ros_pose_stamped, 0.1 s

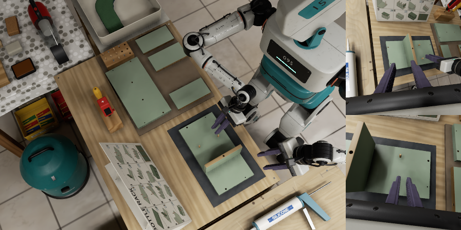R 459 -49 74, 46 -10 -88, -22 -98 0, 17. L 467 206 243, 33 -47 -82, -24 -88 40, 44. Base. Camera 937 314 1628, -22 -32 -92, -75 66 -5
right_pose: {position: {x: 0.4592, y: -0.0489, z: 0.0736}, orientation: {x: 0.964, y: -0.105, z: 0.243, w: 0.027}}
right_gripper: {position: 0.0172}
left_pose: {position: {x: 0.4667, y: 0.2062, z: 0.2432}, orientation: {x: 0.950, y: -0.082, z: 0.194, w: 0.230}}
left_gripper: {position: 0.0439}
base: {forward: 0.0000, left: 0.0000, turn_left: 0.000}

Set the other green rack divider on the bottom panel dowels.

right_pose: {position: {x: 0.4500, y: -0.1120, z: 0.0760}, orientation: {x: 0.972, y: -0.106, z: 0.208, w: 0.023}}
right_gripper: {position: 0.0272}
left_pose: {position: {x: 0.4670, y: 0.2049, z: 0.2436}, orientation: {x: 0.950, y: -0.082, z: 0.194, w: 0.229}}
